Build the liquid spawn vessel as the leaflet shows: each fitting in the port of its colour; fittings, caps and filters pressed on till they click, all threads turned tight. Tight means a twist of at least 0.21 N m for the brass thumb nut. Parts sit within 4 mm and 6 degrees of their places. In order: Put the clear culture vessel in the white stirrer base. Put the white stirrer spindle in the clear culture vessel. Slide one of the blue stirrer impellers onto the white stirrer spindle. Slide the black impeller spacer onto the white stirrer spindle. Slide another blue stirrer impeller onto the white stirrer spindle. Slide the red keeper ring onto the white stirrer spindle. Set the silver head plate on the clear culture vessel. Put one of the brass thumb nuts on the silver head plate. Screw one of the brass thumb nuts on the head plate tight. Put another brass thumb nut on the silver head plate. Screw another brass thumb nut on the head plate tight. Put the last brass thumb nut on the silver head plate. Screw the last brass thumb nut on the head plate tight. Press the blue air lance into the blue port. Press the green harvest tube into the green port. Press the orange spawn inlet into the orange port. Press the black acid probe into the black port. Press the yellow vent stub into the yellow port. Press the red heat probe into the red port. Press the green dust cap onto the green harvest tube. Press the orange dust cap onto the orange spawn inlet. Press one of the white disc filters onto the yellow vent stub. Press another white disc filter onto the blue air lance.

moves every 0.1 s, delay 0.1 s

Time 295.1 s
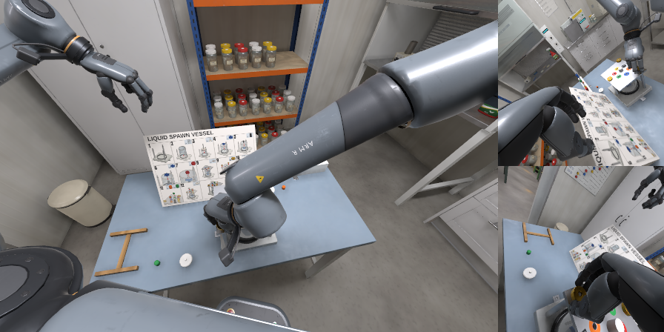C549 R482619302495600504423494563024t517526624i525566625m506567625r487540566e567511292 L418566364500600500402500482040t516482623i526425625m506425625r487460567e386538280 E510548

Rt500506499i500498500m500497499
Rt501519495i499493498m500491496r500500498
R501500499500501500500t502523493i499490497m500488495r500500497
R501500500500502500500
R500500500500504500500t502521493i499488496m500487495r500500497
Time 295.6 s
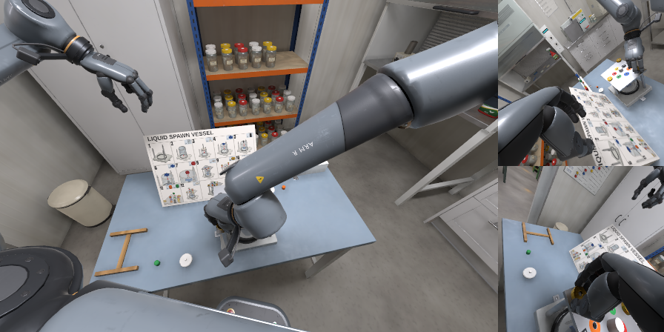C549 R482619302496600504424494565020t517529623i525565624m506566624r487540564e567511292 L418566364500600500402500482040t516482623i526425625m506425625r487460567e386538280 E510548

R500499500500509500500r500500497
R500500500500519500500i499489497r500500497
R500500500500529500500
R500500500500541499500t503522493r500500497e470512509
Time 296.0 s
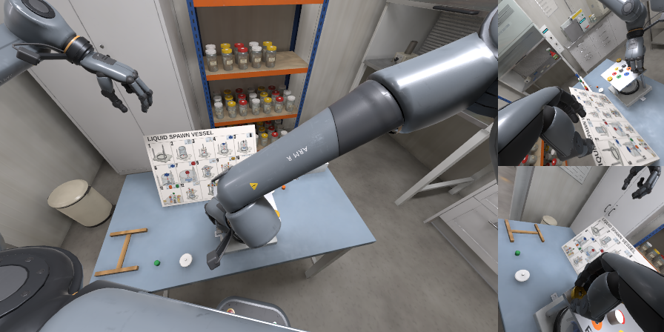C549 R482619302496600505444494583020t517529623i525565624m506566624r487540560e564515294 L418566364500600500402500482040t516482623i526425625m506425625r487460567e386538280 E510548

R499500501500550499500t503525491i499487496m500486495
R500500501501554499500t503528489i499485495m500485494r500501498
R500500501501555499500t504531487i499484494m500483493
R500500501500555499500r500501499
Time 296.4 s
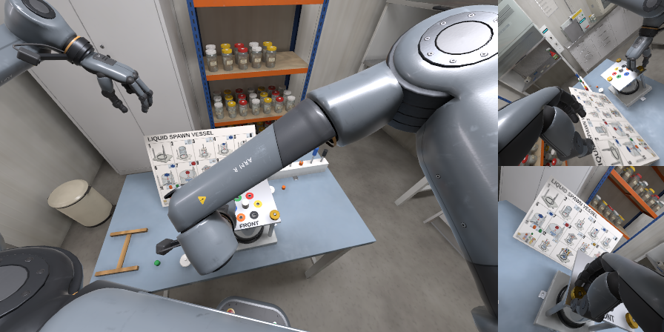C549 R482619302501600505530495595019t517529623i525564624m506565625r487541558e546523297 L418567364500600500402500482040t516482623i526425625m506425625r487460567e386538280 E510548

R501500501500555499500r500501499
R501500501501554499500r500501499
R502500501501554499500e478515497
R502500500500555500500
